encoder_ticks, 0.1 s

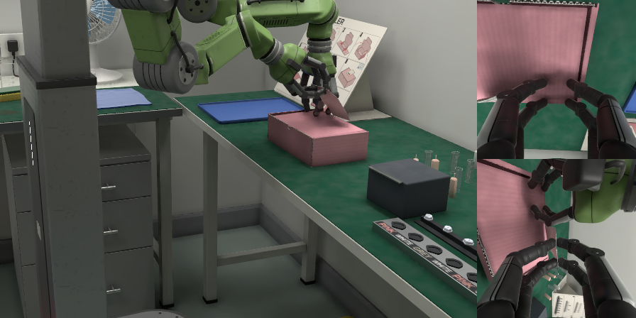R joints -38 -41 52 90 -16 -69 62, 496 -33 918, 82 1 -57, 57 1 82, 0, tips 18 -7 144, 18 6 145, -18 8 145, -18 -5 144. L joints -17 3 61 29 35 -111 -37, 551 59 839, 3 0 -100, 0 100 0, 29, tips 19 23 147, 18 -22 147, -18 -22 147, -18 22 147. Torso joints 734. Base. Camera -348 -1409 1281, 40 86 -32, 91 -41 2
1619,1585,2644,3074,1861,1265,2759,0,18,-7,144,18,6,145,-18,8,145,-18,-5,144,1859,2085,2739,2376,2452,787,1621,29,19,23,147,18,-22,147,-18,-22,147,-18,22,147,734,0,0,2048

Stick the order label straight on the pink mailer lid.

1619,1587,2644,3073,1862,1264,2758,0,18,-3,142,18,3,144,-19,2,142,-19,3,140,1860,2088,2735,2371,2453,787,1620,32,19,22,147,18,-25,148,-18,-24,147,-18,22,147,733,0,0,2048
